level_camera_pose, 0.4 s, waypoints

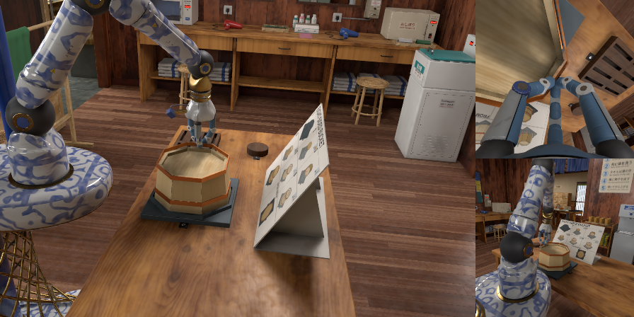R -87 540 1156, 0 99 12, 10 -11 99, 0, tips 0 -8 146, 5 4 146, -5 4 146. Base. Camera 684, 2 45 89, 100 -5 0
R478635539500599512510489599000t500500500i500500500m500500500 B500500500

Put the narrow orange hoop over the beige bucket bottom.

R478635539500599511510489599012t500492501i508503501m492503501
